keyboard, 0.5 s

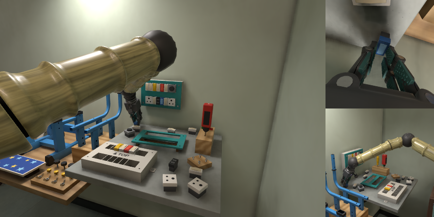R -154 343 1053, 15 88 44, -95 0 32, 21. Base. Camera 394, 1 25 97, 100 -3 0

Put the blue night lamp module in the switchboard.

> a10 r64 s58 e11 x8
